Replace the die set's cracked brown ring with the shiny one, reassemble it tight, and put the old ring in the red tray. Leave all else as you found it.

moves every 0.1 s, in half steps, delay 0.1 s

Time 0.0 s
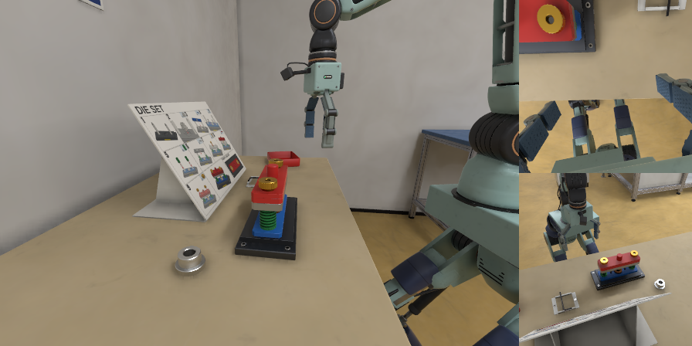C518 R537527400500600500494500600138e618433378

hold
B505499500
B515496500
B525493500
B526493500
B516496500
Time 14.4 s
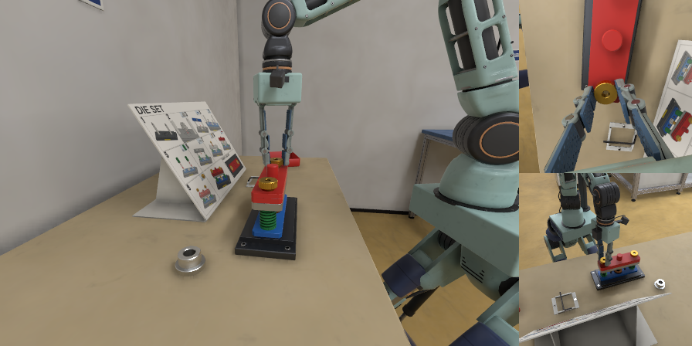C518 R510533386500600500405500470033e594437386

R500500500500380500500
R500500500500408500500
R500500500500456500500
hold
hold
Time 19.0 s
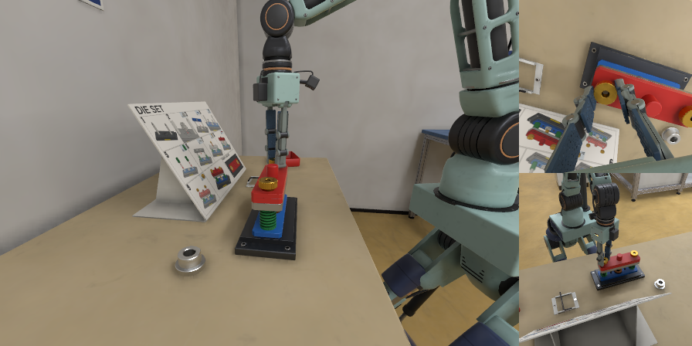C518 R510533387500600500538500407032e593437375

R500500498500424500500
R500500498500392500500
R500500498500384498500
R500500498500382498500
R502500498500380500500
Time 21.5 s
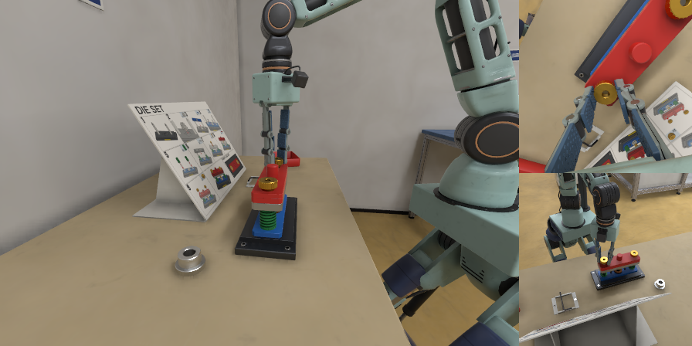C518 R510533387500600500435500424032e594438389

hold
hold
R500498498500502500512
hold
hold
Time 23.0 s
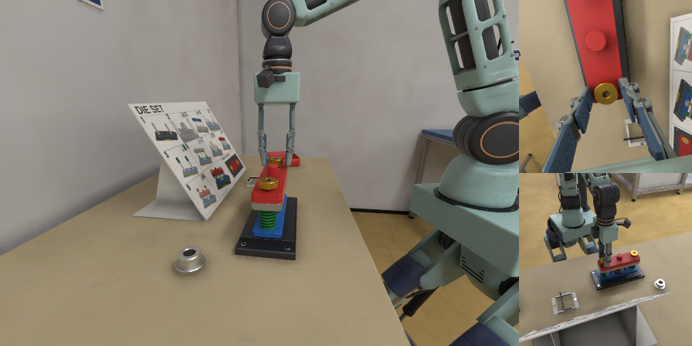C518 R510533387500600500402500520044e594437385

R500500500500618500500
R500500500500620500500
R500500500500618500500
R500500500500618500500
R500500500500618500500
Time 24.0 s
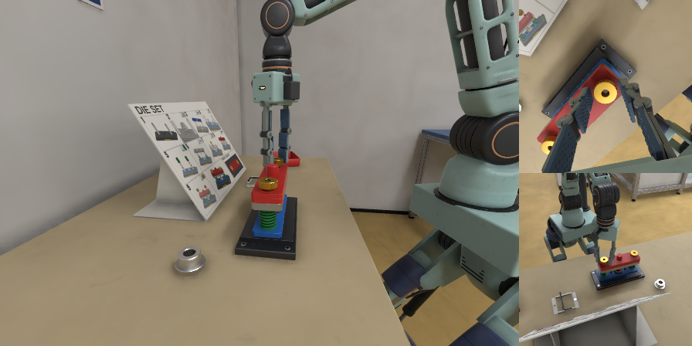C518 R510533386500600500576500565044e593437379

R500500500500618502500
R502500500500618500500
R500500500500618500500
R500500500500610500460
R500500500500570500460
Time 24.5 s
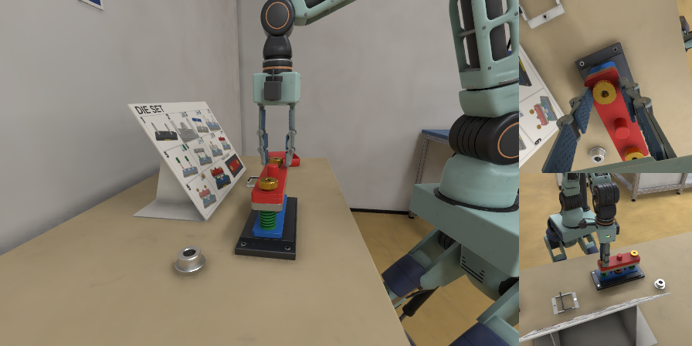C518 R510533386500600500591500459044e593437376

R500500502500524500460
R500500500500504500464
hold
hold
R502500498500490500500
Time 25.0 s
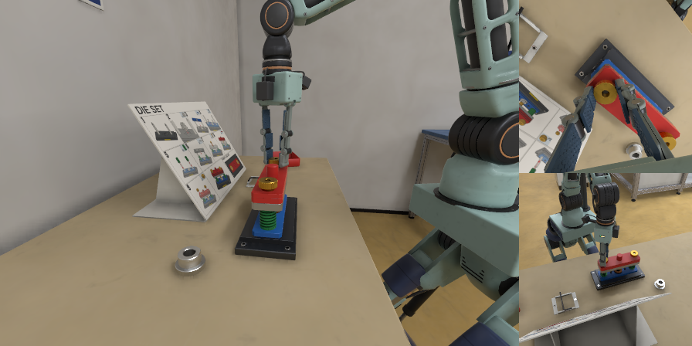C518 R510533387500600500574500433033e593437375

R502500498500448500500
R502500498500404500500e500500516
R502500498500384500500
R502500498500380500500
R502500498500380498500
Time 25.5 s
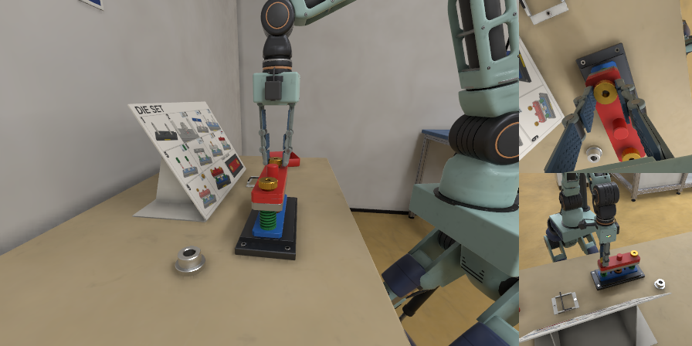C518 R510533387500600500599500486033e593437378

R502500498500380498500
R502500498500380500500
R502500498500380500500
R502500498500378498500
R502500498500378498500
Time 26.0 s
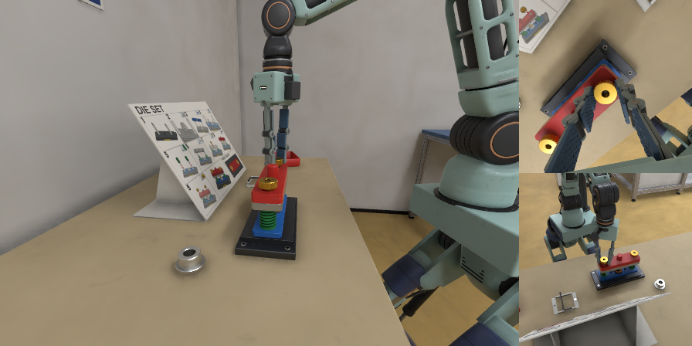C518 R510533387499600500557500582033e594437380

R502500498500380500500
R502500498500380500500
R502500498502378498500
R502500498502378498500
R502500498500380500500
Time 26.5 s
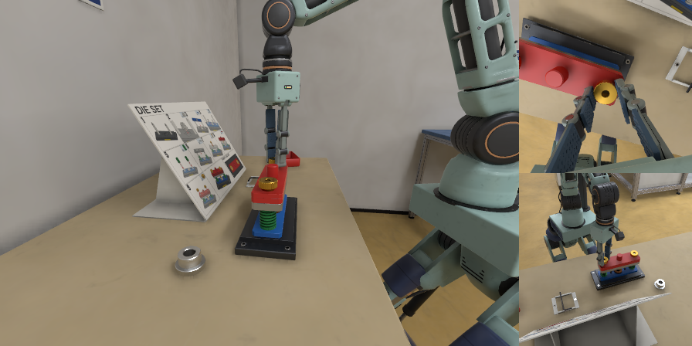C518 R510533387500600500450500586033e594437383

R502500498500380500500
R502500498500380500500
R502500498500378500500
R502500498502378500500
R502500498502380500500
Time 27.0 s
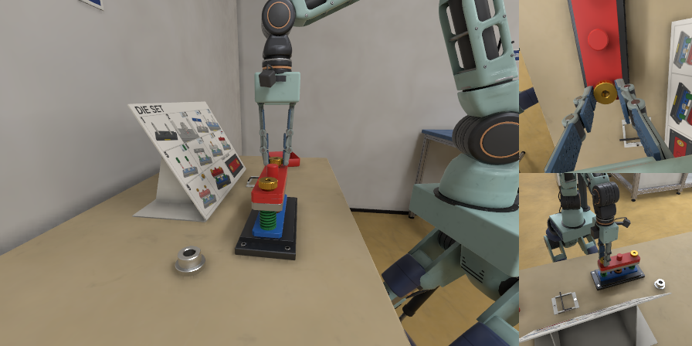C518 R510533387500600500400500492033e594437386

R502500498500382500500
R502500498500388500500
R502500498500428500500
R500500498500472500500
hold
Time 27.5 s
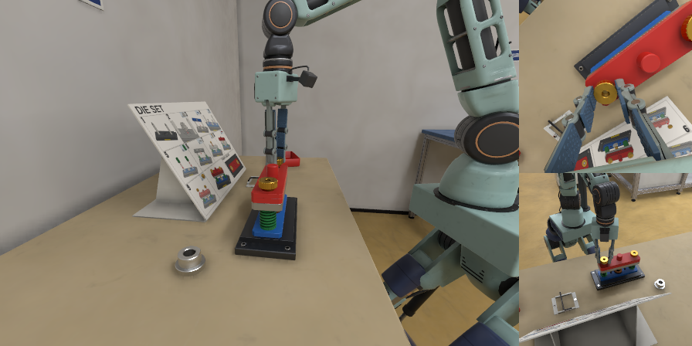C518 R510533387499600500449500414033e594437388

hold
R500500498500500498511
hold
hold
hold
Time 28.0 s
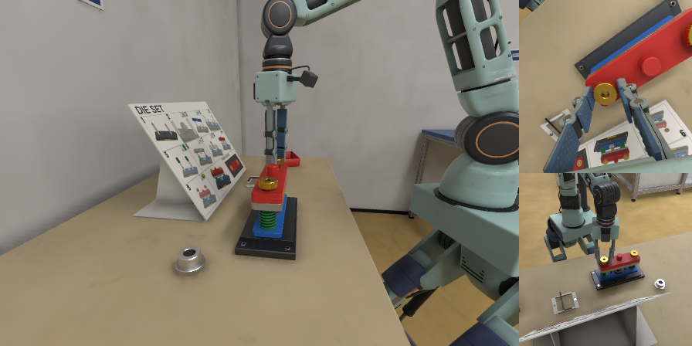C518 R510533386500600501451500413043e594438388

R500500502498508500500
R500500502498550500500
R502500500500594500500
R500500500502614500500
R500500500500618500500
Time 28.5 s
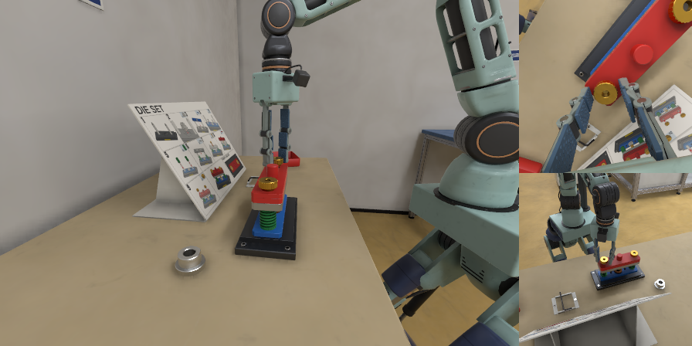C518 R510533387500600500431500428044e594437387

R500500500500618500500
R500498500500618500500
R500500500500616500500
R500500500500618500500
R500500500500618500500
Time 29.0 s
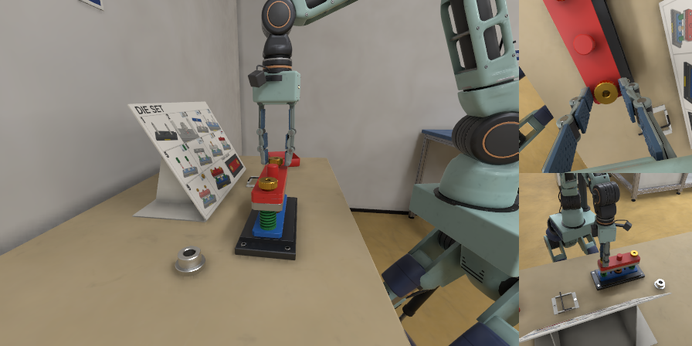C518 R510533387500600500405500530044e594437384

R500500500500620500500e501500496
R500500500500618500500
R500500500500618500500
R500500498500618500500
R500500500500616500500
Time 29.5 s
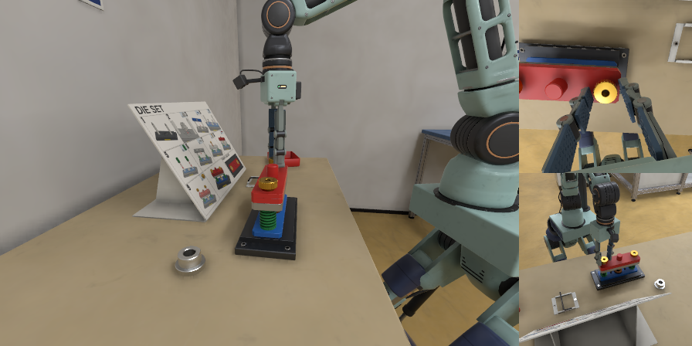C518 R510533387500600500498500600044e594437382

R500500500500616500500
R500500500500618502500
R500500500500618502500
R500500500500618500500
R500500500500620500500
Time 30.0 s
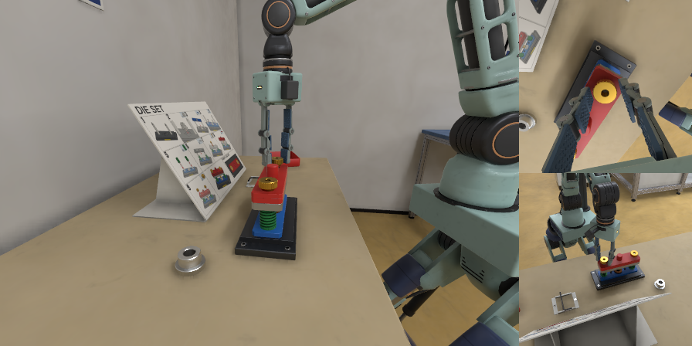C518 R510533387500600500588500547044e594437379

R500500500500618500500
R500500500500618500500
R500500500500610500460
R500500500500568500460
R500500500500526500460
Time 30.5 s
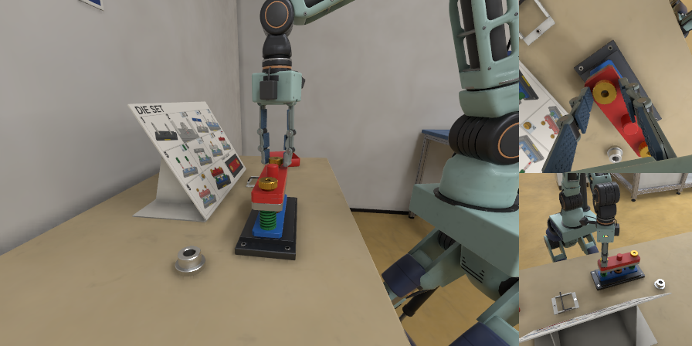C518 R510533386500600500587500451044e593437376

R502502500500504500466
hold
hold
R502502500500490500500
R502500500500450500500
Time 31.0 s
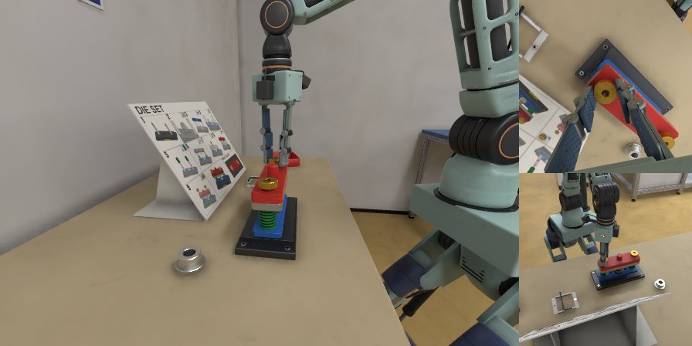C518 R510533387500600500575500434033e593437376

R502500500500406500500
R502500500500384500500
R502500500500380500500
R502500500500380500500
R502500500500380500500
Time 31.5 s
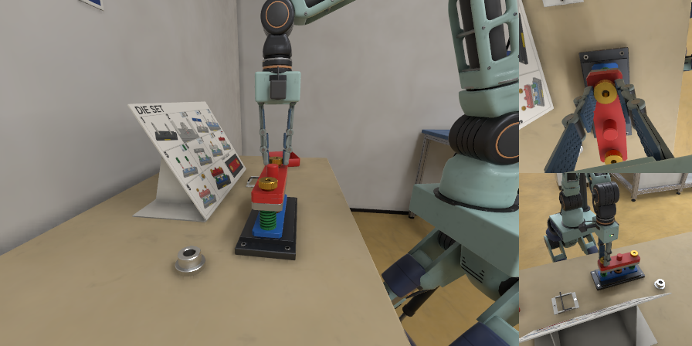C518 R510533387500600500600500509033e594437378

R502500500500380500500
R502500498502382500500
R500500498502380500500
R500498500500380498500
R500498500500380498500
